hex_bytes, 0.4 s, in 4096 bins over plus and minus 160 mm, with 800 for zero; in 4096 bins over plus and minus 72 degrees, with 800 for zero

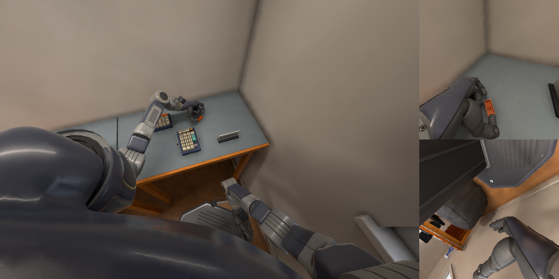R 167 781 -49, 34 -27 -90, 12 96 -24, 96, tips 15 -12 123, 21 106 124, 4 106 125, -13 107 122, -28 104 102. L -50 619 515, 49 82 -29, -50 0 -86, 30, tips 16 -16 107, 16 -78 107, 7 -44 75, -10 -40 66, -21 -39 60. Base. Camera 1437, 0 86 52, 100 0 0

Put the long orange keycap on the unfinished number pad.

8008008008008008000008008008008008008008008008008008008008008008007D37F2855800800800B05800800800800800800800800800800800800800800800800800800
